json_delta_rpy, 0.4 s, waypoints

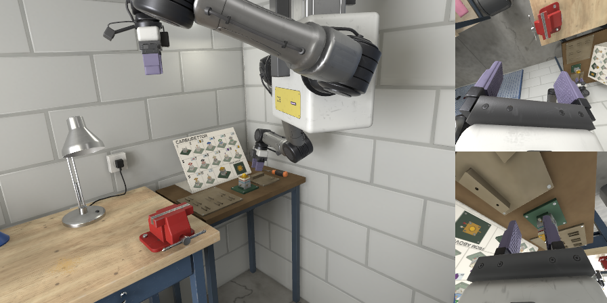R 21 -673 86, 23 0 -97, -12 99 -3, 42. L 448 -30 621, 0 0 -100, 0 -100 0, 94. Base. Camera 385 841 618, -13 -95 -27, -99 16 -6

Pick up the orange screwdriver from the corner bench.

{"right": {"position": {"x": -103.0, "y": -58.0, "z": -29.5}, "rotation": {"roll": 1.7, "pitch": -16.1, "yaw": -42.0}}, "left": {"position": {"x": -0.1, "y": -0.1, "z": -0.2}}, "base": {"forward": 0.1, "left": 0.1, "turn_left": 0.0}}
